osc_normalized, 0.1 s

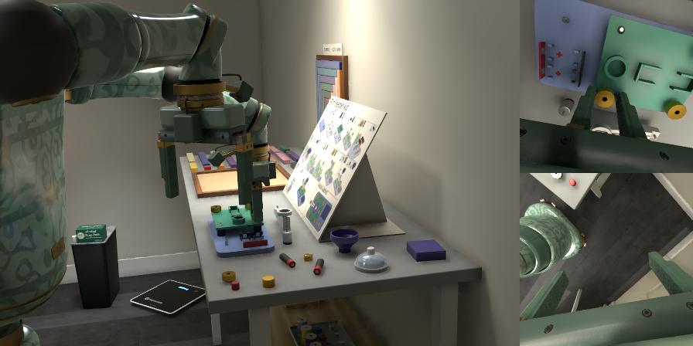R 445 -173 216, 0 0 -100, 89 -46 0, 110. L 501 240 55, 0 0 -100, -17 98 0, 29. Base. Camera 532 -935 414, -2 97 -22, 100 0 -5

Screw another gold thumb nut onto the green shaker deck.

[0.000, 0.000, 0.000, 0.000, 0.000, 0.000, -1.00, -0.002, -0.004, -0.001, -0.002, 0.001, 0.331, 0.48, 0.000, 0.000, 0.000]
